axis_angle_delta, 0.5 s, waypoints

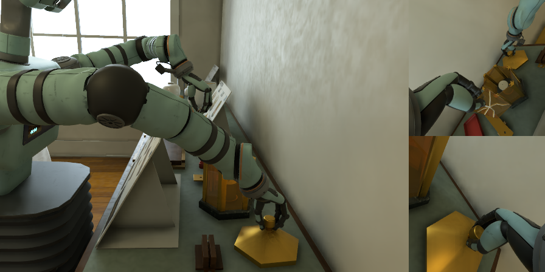R 681 -156 61, 0 1 -100, 97 26 0, 17, tips 13 26 104, 17 56 105, 3 54 104. L 520 113 272, 0 0 -100, -96 27 0, 0, tips 12 -34 104, 18 -46 105, 3 -46 105. Base. Camera 485 -775 469, 6 95 -29, 100 -5 3

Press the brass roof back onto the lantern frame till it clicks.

right position: -0.1 0.0 1.0; rotation: -0.70 0.03 0.71 0.1; gripper: 0.2; thumb: 0.1 1.0 -0.3; index: 0.0 -1.0 -0.3; middle: 0.0 -0.3 -0.1
left position: -0.1 1.3 0.0; rotation: 0.01 0.04 -1.00 2.5; thumb: 0.0 -0.5 -0.2; index: 0.0 0.3 -0.1; middle: 0.0 0.2 -0.1
base: 0.0 0.0 0.0
